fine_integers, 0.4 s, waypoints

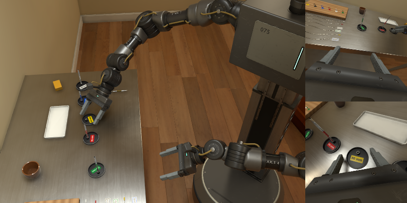R 590 -585 900, 77 0 -64, 0 -100 0, 81. L 603 -139 960, 56 -67 -48, -77 -64 0, 93. Camera 1123 257 1961, -53 -46 -71, -65 76 -1
59027,-58547,90037,-28455,42,-13305,8107,60334,-13923,95990,21656,-10136,12793,9276

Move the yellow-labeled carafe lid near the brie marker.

59035,-58273,90444,-28527,43,-13277,6011,60353,-13984,95930,21720,-10129,12710,9276
